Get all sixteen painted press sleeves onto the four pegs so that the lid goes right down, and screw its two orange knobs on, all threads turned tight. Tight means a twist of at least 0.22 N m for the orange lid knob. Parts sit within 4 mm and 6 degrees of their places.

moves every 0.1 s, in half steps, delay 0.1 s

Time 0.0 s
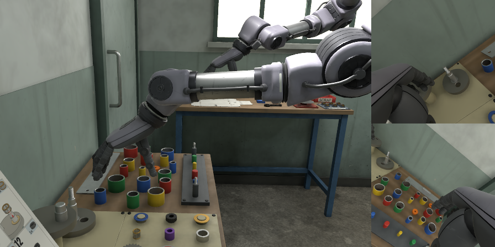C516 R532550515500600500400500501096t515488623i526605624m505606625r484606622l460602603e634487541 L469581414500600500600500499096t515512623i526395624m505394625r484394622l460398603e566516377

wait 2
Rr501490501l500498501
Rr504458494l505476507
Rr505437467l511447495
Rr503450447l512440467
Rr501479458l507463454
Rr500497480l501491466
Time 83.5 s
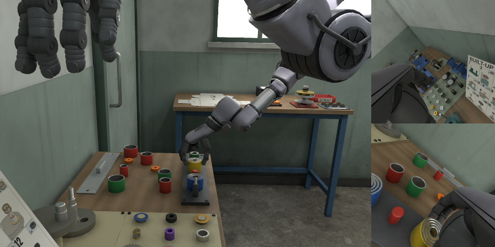C516 R511615511497600499400497501050t515515624i523579625m505580625r488543556l472540551e602531543 L476511325500600500522500598096t515512623i526395624m505394625r484394622l460398603e549509364

Rt500494500r500498507l500499504
Ri500502500m500502500r500498506l500499505
R500498500i500499500m500499500r500499504l500499504
R500490500t500501500r500500503l500499504
R500478500t500504500r500500502
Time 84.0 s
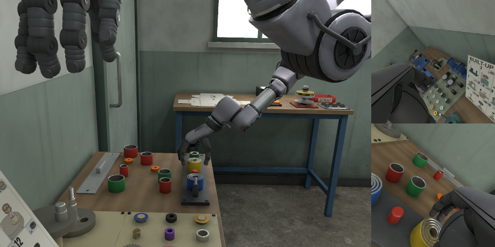C516 R511615511497600500400497501064t515507624i524586625m505586625r489540565l473538558e602530543 L476511325500600500522500598096t515512623i526395624m505394625r484394622l460398603e549509364

R498454499t500506500i500496500m500495500
R491438499t500506500i499493500m500492500
R462442495t500505500i499490500
R431462490500498500500t500504500i500495500m500495500
R407488486500496500500t500504500i500496500m500496500
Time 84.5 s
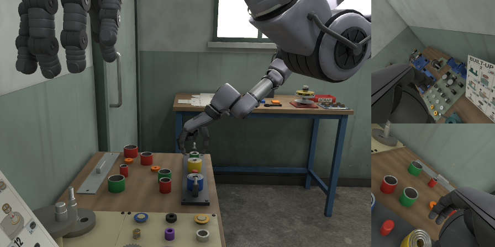C516 R506603511497600499400497501048t515515624i523577626m505578625r489540566l473538559e594526552 L476511325500600500522500598096t515512623i526395624m505394625r484394622l460398603e549509364

R399508487502496501500t500503500
R397518486502496501500t500503500i500497500
R400518486500496500500t501509499i500494499m500495499r500500498l500500498
R397518486500496500500t500501500i500501500m500499500r500501500l500499500
R397518486500496503500i500502500m500501500r500500501l500500501
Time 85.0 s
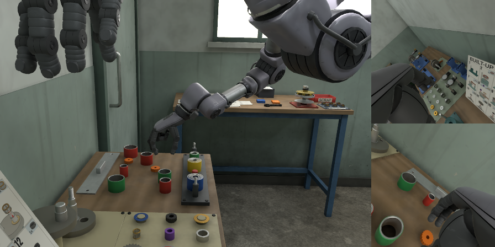C516 R479605507498600499400498497035t516522624i523572625m505573625r489540565l473538558e574540541 L476511325500600500522500598096t515512623i526395624m505394625r484394622l460398603e549509364

R400518486500496503500r500500501
R407518486
R424514490502498501500
R440512492
R459508496500498500500
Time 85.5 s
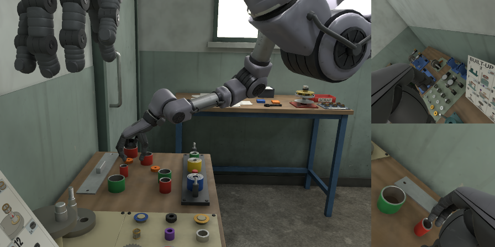C516 R454610503497600500400497494041t515519624i523575625m505575625r489540566l473538560e556547527 L476511325500600500522500598096t515512623i526395624m505394625r484394622l460398603e549509364

R475504497
hold
hold
hold
R500500500
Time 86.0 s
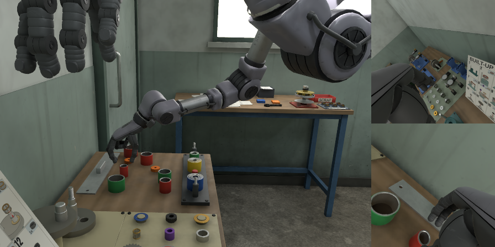C516 R450611503497600499400497493041t515519624i523575625m505575625r489540566l473538560e553548525 L476511325500600500522500598096t515512623i526395624m505394625r484394622l460398603e549509364

R500502500t500502500i500498500m500498500
R500514500t500503500i500499500m500499500
R500526500502500501500t501511499i500495500m500495499r500500498l500500498
R501530498t500500501i500499500m500499500r500499500l500500499
R500528500t500507499i500495499m500496499r500500499l500500499
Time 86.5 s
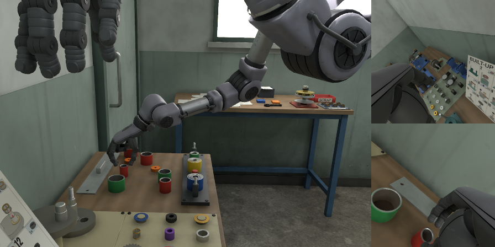C516 R450615503497600500400497493031t516526624i523571625m505571625r489540565l473538559e553549522 L476511325500600500522500598096t515512623i526395624m505394625r484394622l460398603e549509364

R499520502t499498500i500499500m500500501r500500501l500500501
R500512500t500503500i500496500m500496500
Rt500497501m500496501
Ri500496500m500495500
Rt500498500i500496500m500495500
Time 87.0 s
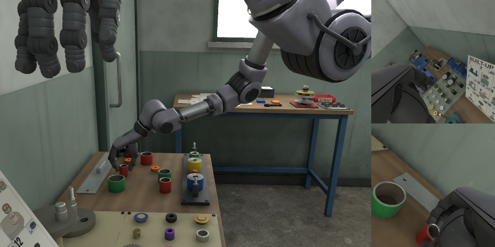C516 R450618503496600500400496493027t515524625i522567625m505567625r489540566l473538559e553550520 L476511325500600500522500598096t515512623i526395624m505394625r484394622l460398603e549509364

Ri500496500m500495500
Ri500496500m500495500
Ri500495500m500499500
Ri500495500m500501500
Rt501512498i500496499m500494498r500500499l500500499
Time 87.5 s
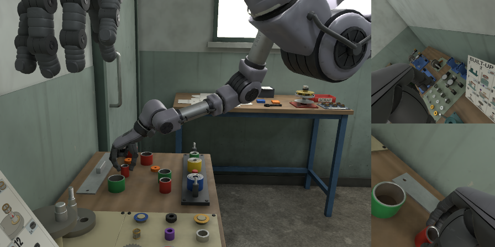C516 R450618503496600500400496493025t515522625i522562626m505563626r489540566l473538559e553550520 L476511325500600500522500598096t515512623i526395624m505394625r484394622l460398603e549509364

Rt502527492i499490496m500487495r500500497l500500497
Rt503528491i499489495m500487494
R500498500t503529490i499487495m500487494r500500497l500500498
R500490500m500486493r500500497l500500498
R500478500t503529490i499486495l500500498
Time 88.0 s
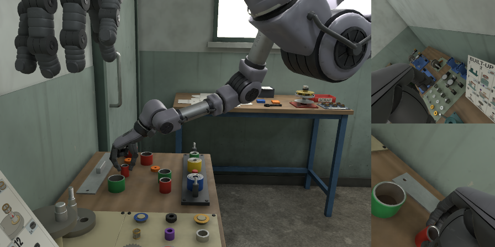C516 R450618503496600500400497493021t515526624i522562625m505562625r489540562l473538556e553549521 L476511325500600500522500598096t515512623i526395624m505394625r484394622l460398603e549509364

R503456500m500485493r500500497l500500498
R513442499t503530489l500501498
R541448494t504534487i499484494m500483492r500501497l500501498
R573466490t504537484i499482493m500481491l500501498
R595484487t504538483i498481492m500481490r500501498l500501498
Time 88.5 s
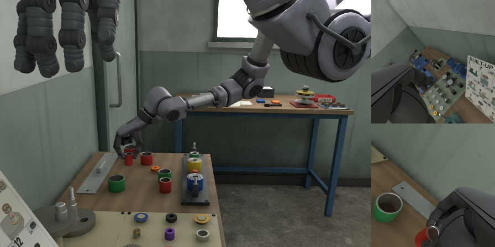C516 R458606502496600500400496493020t515526624i522562625m505562625r488541558l473539553e561546530 L476511325500600500522500598096t515512623i526395624m505394625r484394622l460398603e549509364

R600494487r500501499
R601498486r500501499l500501499
R598500486
R599500484
R598498486
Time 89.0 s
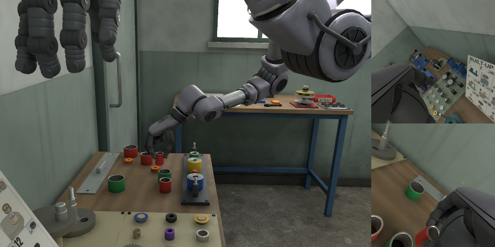C516 R486605498496600500400496493020t515526624i522562625m505562625r488542556l472540551e585543534 L476511325500600500522500598096t515512623i526395624m505394625r484394622l460398603e549509364

R595498487
R591500489
R576500490
R557500492
R536500494
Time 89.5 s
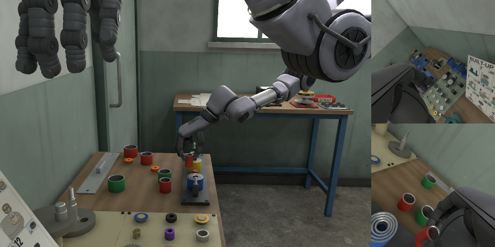C516 R508604495496600500400496493020t515527624i522562625m505562625r488542556l472540551e606538529 L476511325500600500522500598096t515512623i526395624m505394625r484394622l460398603e549509364

R522498496
R510500500
R504500501
R500500500
hold
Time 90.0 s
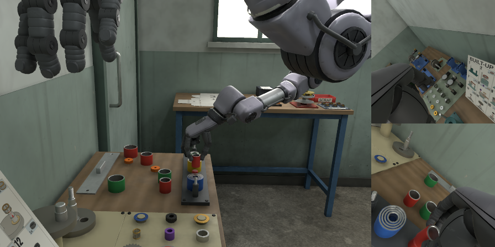C516 R511604494496600500400496493020t515527624i522562625m505562625r488542556l472540551e610537528 L476511325500600500522500598096t515512623i526395624m505394625r484394622l460398603e549509364

hold
hold
R498512499502500501500
R497522498505500503500
R498522496
R498518499
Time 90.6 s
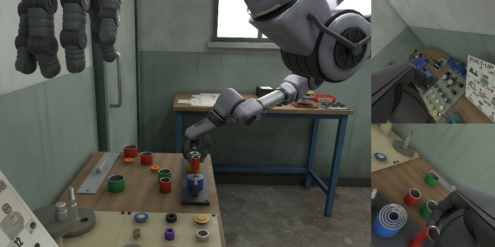C516 R511607494495600502400495493020t515527624i522562625m505562625r488542556l472540551e610539525 L476511325500600500522500598096t515512623i526395624m505394625r484394622l460398603e549509364

R499520502
R500524500
R500526500
R500524500t504529490i499486495m500484493r500501500
R500518500t501510498i500495499m500494498
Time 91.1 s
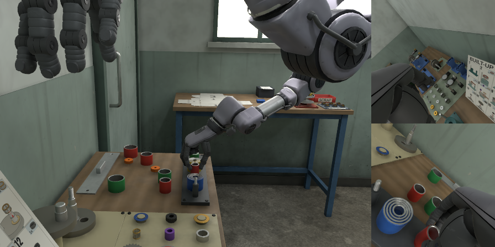C516 R511614494495600502400495493020t515526624i522562625m505562625r488542556l472540551e609541523 L476511325500600500522500598096t515512623i526395624m505394625r484394622l460398603e549509364

R500510500t500499500i500501500m500501500r500499500
R500504500r500499500
Ri500501500m500501500
R500502500t500500499i500501500m500501500
Rt500498500i500503500m500503500
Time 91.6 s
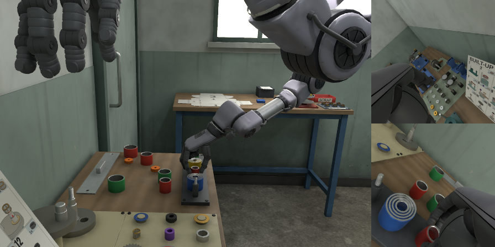C516 R511616494495600502400495493025t515524624i522564625m505564626r488542556l472540551e608541523 L476511325500600500522500598096t515512623i526395624m505394625r484394622l460398603e549509364

Rt500495500i501507500m500508500r500499503l500499502
Rt500493500i501510500m500510499r500499505l501498505
Rt500496500r500499505l501498506
Rm500504500r500499506l500499505
R500498500t500501500l500500503
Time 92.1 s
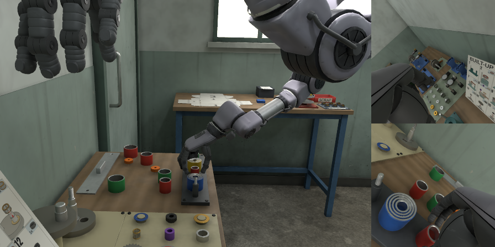C516 R511616494495600502400495493042t515518624i523574625m505575625r489540562l473538557e608541523 L476511325500600500522500598096t515512623i526395624m505394625r484394622l460398603e549509364

R500488500r500500503l500500502
R500476500t500499500i500502500m500501500r500500502
R498454499t500496501i500505500m500504500
R492438494
R466450476
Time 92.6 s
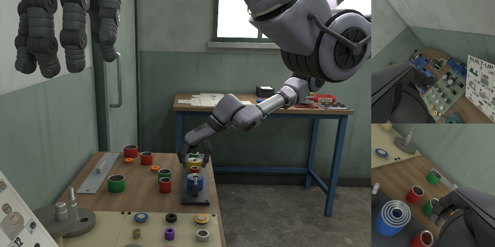C516 R510606494495600502400495493048t515515625i523579625m505578626r489540566l473538559e609539525 L476511325500600500522500598096t515512623i526395624m505394625r484394622l460398603e549509364

R439482454498500499500
R426510442497500498500
R426526445
R438528456498500499500
R452524464
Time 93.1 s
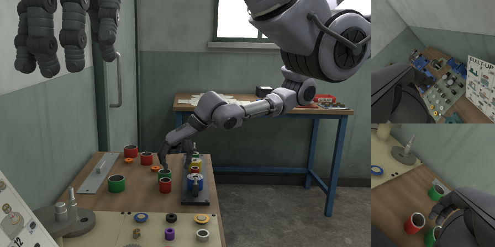C516 R492608481496600501400496493050t515514625i523579625m505579626r489540566l473538559e594551510 L476511325500600500522500598096t515512623i526395624m505394625r484394622l460398603e549509364

R469518475
R480510486
R491504496
R497500498
hold
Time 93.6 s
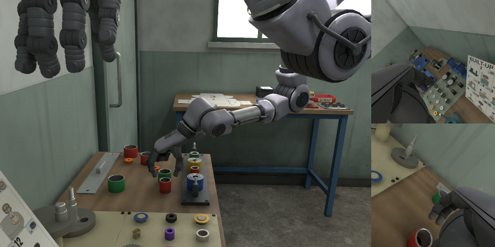C516 R487611477496600500400496493050t515514625i523579625m505579626r489540566l473538559e589554506 L476511325500600500522500598096t515512623i526395624m505394625r484394622l460398603e549509364

R502500501498498499500
hold
R499500502500500500500
hold
R501500498
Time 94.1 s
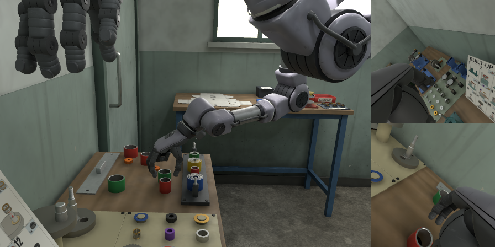C516 R487611477497600500400497493050t515514625i523579625m505579626r489540566l473538559e589554506 L476511325500600500522500598096t515512623i526395624m505394625r484394622l460398603e549509364

R502502501t500503500i500498500m500498500
R500514500t501504499i500499500
R500526500t501509499i500496500m500496499r500500499l500500499
R501530498t500501500i500499500m500499500r500501500l500500501
R500530500t500499500i500499500m500498500r500501500l500500501
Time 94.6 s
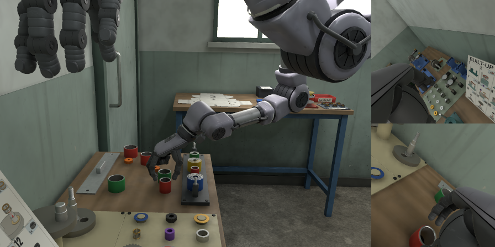C516 R487615477497600500400497493040t515521624i523577625m505576625r489540566l473538559e589554505 L476511325500600500522500598096t515512623i526395624m505394625r484394622l460398603e549509364

R500520500t500501500i500496500m500496500r500500501
R500510500t500504500i500495500m500495500
Ri500495500m500495500
Rt500504500i500495500m500495500
Rt500499500i500495500m500499500
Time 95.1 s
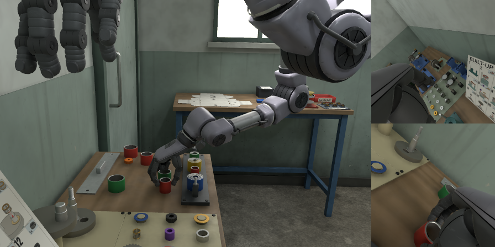C516 R487618477497600500400497493034t515522625i523571626m505571626r489540567l473538560e588554505 L476511325500600500522500598096t515512623i526395624m505394625r484394622l460398603e549509364

Rt500501500i500499500
R500500500t501516496i500494498m500493497r500500498l500500498
Rt503531490i499487496m500486495r500500497
Rm500486495r500500497l500500497
Ri499486496m500485495r500500497
Rr500500497l500500498
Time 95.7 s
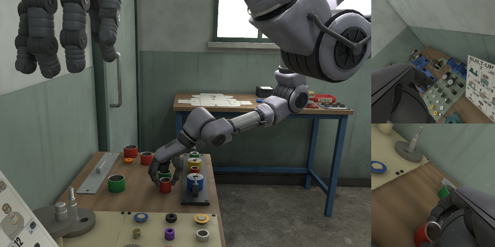C516 R487619477497600500400497493030t515525624i523570625m505570625r489540564l473538557e588554505 L476511325500600500522500598096t515512623i526395624m505394625r484394622l460398603e549509364

Rt503529490i499485496r500500497l500500498
R500498500t503530490m500484494r500500497l500500498
R500488500t503531489i499484496r500501497l500500498
R500476500r500501497l500501498
R503456502t503532488m500483494l500501498
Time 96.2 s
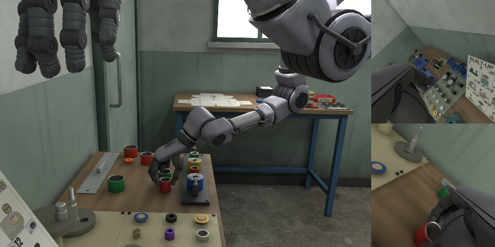C516 R487617477497600500400497493030t515525624i522569625m505570625r488541559l473538554e589554505 L476511325500600500522500598096t515512623i526395624m505394625r484394622l460398603e549509364

R511440508t504535487i499483495m500482493r500501498l500501498
R535442527t504538484i498481494m500480492l500501498
R561458546r500501499
R577474557500500500500t505538484r500501499l500501499
R576484556i498480494
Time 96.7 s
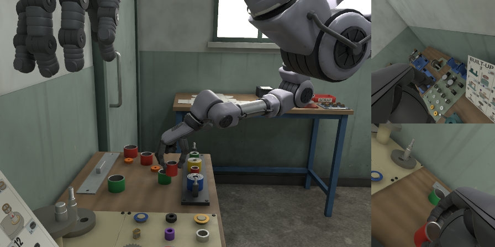C516 R499604485496600500400496493030t514525624i522569625m505570625r488542556l472540551e600547517 L476511325500600500522500598096t515512623i526395624m505394625r484394622l460398603e549509364

R563490547
R548492536
R533496523
R520498514
R510498507
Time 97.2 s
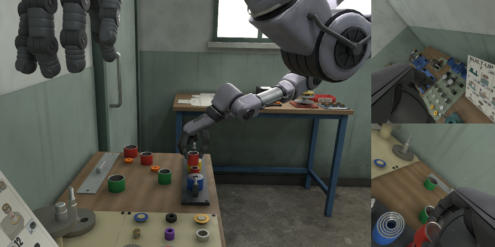C516 R511602494496600500400496493030t515525624i522569625m505570625r488543555l472540551e609537529 L476511325500600500522500598096t515512623i526395624m505394625r484394622l460398603e549509364

hold
hold
hold
R500512500
R500524500
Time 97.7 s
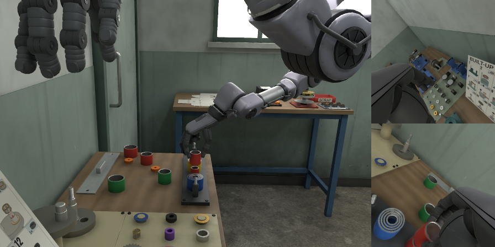C516 R511603494496600500400496493030t515525624i522569625m505570625r488543555l472540551e610537529 L476511325500600500522500598096t515512623i526395624m505394625r484394622l460398603e549509364

R498524499
R498520499
R500524500
R500532500
R500536500
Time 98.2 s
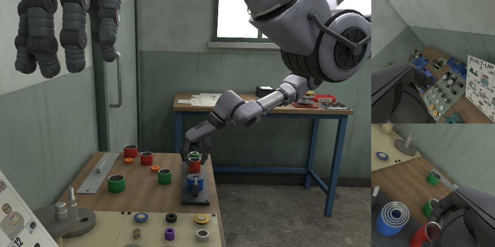C516 R511611494496600500400496493030t515525624i522569625m505570625r488543555l472540551e609539526 L476511325500600500522500598096t515512623i526395624m505394625r484394622l460398603e549509364

R500536500t504530489i499485495m500485494
R500524500t501510498i500495499m500495499
R500512500t500499500i500501500m500501500
hold
Ri500501500m500501500
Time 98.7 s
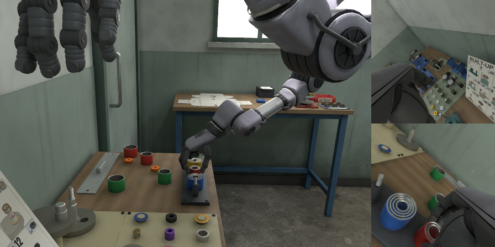C516 R511616494496600500400496493034t514522624i523571625m505572625r488543555l472540551e608540524 L476511325500600500522500598096t515512623i526395624m505394625r484394622l460398603e549509364

Rt500500499i500501500
Rt500498500i500503500m500503500
Rt500493500i501507500m500507500r500499503l500499502
Rt501490500i501509500m500510500r500499505l501498505
Rt501493500i501505500m500506500r500499505l501498506
Rt500498500m500501500r500499506l500499505
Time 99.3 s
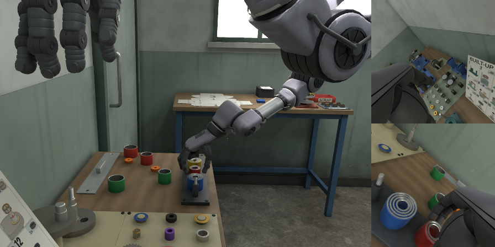C516 R511616494496600500400496493052t515513624i523580625m505581626r488542561l473538556e608540524 L476511325500600500522500598096t515512623i526395624m505394625r484394622l460398603e549509364

R500498500r500499505l500500503
R500490500r500499504l500500502
R500480500
R497462500
R490448500500502500500t500498501i500501500m500502500r500500501
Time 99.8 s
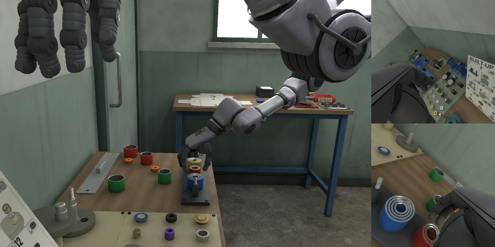C516 R511611494496600500400496493050t515514624i523580625m505580626r489540565l473538559e609539526 L476511325500600500522500598096t515512623i526395624m505394625r484394622l460398603e549509364

R462460498500510500500t500497501i500503500m500503500
R435486495500520500500t500497500
R417506493500524500500
R417520495500524500500
R429520496500522500500
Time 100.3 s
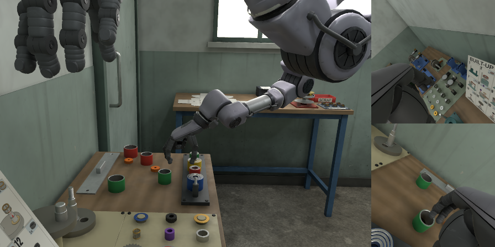C516 R495608493496600500400497509057t515511624i524582625m505583626r489540566l473538559e595547522 L476511325500600500522500598096t515512623i526395624m505394625r484394622l460398603e549509364

R446516496502518501500
R465512497502512501500
R481508499500506500500
R490502500
hold
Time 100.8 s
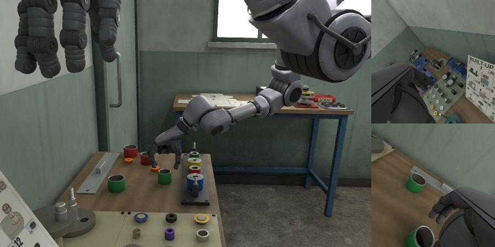C516 R486611493496600500402496519057t515511624i524583625m505583626r489540566l473538559e587551517 L476511325500600500522500598096t515512623i526395624m505394625r484394622l460398603e549509364

hold
hold
R500514500t500501500m500499500
R502528501t501507500i500497500m500497499r500500499
R501532498t500502500i500499500m500498500r500499500
R500528500t500504500i500498500m500498500
